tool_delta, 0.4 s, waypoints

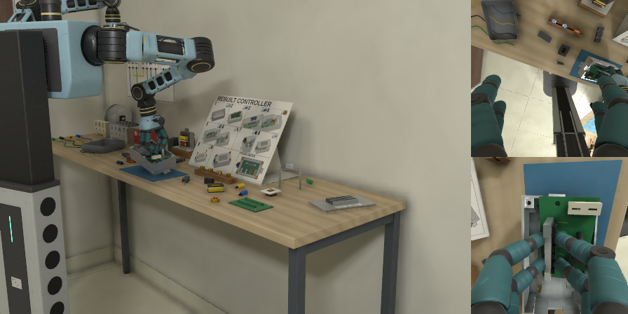R -295 378 1893, 16 98 6, -75 16 -65, 7, tips 19 -11 131, 19 13 131, -19 13 131, -19 -11 131. L -477 45 2107, 0 100 0, 86 0 -50, 112, tips 19 66 131, 19 -66 131, -19 -66 131, -19 66 131. Base. Camera 461, 0 21 98, 100 1 0

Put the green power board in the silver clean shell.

R500505506491514496493t500510496i500484493m500485493r500515493 L499500500500500500500 B500500500
